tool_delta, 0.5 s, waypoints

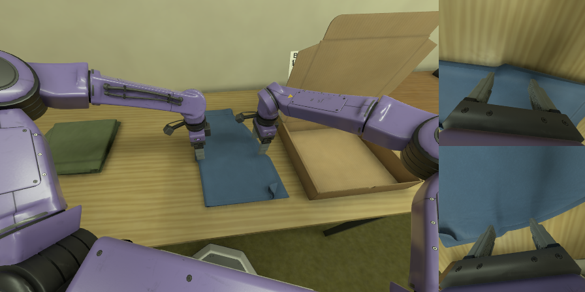R 155 497 400, 0 100 -1, -16 1 99, 72. L -76 495 377, 0 100 0, -16 0 99, 72. Base. Head 12 52. Camera 546, 0 79 62, 100 0 0

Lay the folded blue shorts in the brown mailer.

R500502529499500505500 L500499529500500505500 B500500500 E499500
